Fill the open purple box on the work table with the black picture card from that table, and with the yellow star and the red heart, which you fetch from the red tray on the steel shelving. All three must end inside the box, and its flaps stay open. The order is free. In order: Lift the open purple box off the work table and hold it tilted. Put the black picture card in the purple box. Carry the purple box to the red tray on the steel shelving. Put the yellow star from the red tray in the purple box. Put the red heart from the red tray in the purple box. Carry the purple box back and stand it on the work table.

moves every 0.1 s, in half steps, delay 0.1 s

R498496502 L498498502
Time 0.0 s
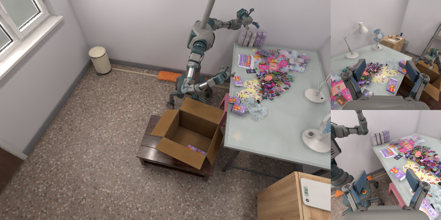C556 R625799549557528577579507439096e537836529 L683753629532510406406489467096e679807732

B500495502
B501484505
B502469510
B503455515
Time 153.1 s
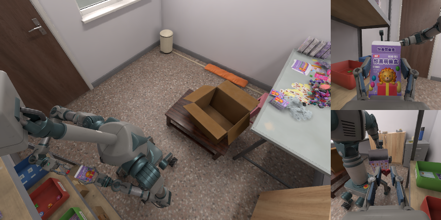C556 R346727294594498467467502405024e312706387 L371734289409470529530500595071e497769258

R551484503492496486500
R546490494
R541492491
R534492491e497500490
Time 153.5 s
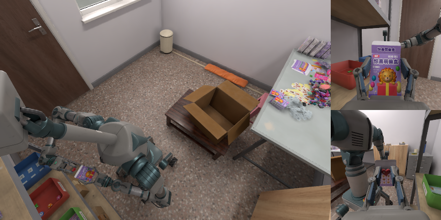C556 R356724294595488470470500405024e312708386 L371734289409469529530500595071e497769258

R528492493 Le497500500
R522492495
R516494498
R510496497
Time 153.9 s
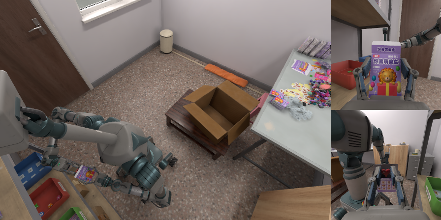C556 R361723292595488470470500405024e312708386 L371734289409470529530500595071e497769258

hold
hold
R503496500
hold
R503496500500500500510
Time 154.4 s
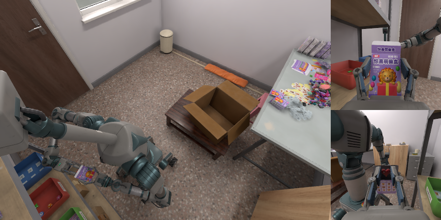C556 R362723292595488470470500405024e312708385 L371734289409469529530500595071e497769258

R503496500500500500507
hold
hold
hold
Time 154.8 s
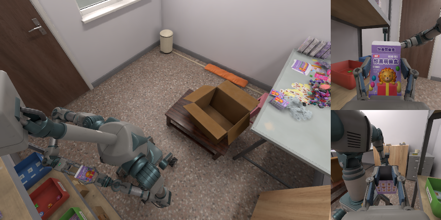C556 R362723292595488470470500405031e312708385 L371734289409469529530500595071e497769258

hold
hold
hold
R501498502
R500498500
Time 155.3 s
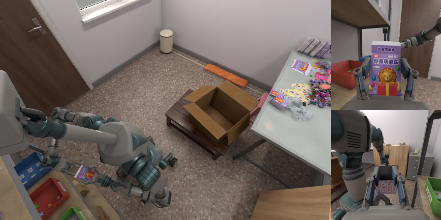C556 R362723292595488470470500405031e312708386 L371734289409469529530500595071e497769258

R497498502
R482500506
R467504510
R463504511
